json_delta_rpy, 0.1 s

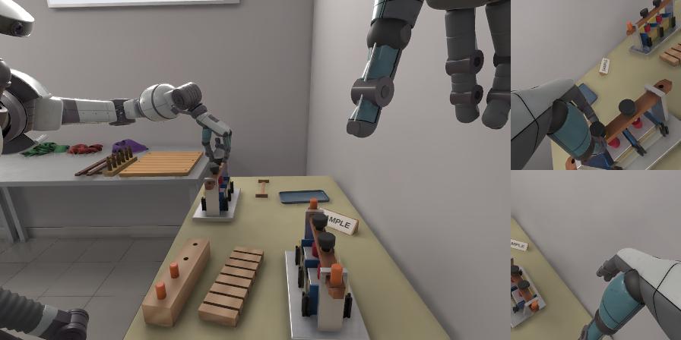R 680 -612 430, 0 0 -100, 100 0 0, 119, tips 21 -14 152, 30 130 154, 6 130 155. L 676 176 177, 0 2 -100, -82 57 1, 15, tips 23 -33 153, 23 -81 155, 9 -54 80. Base. Camera 446 -784 461, 35 88 -32, 93 -37 -2

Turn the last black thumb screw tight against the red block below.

{"left": {"position": {"x": -0.3, "y": -0.3, "z": 0.1}, "rotation": {"roll": -0.1, "pitch": 0.1, "yaw": -8.4}, "grip": 0.00}}
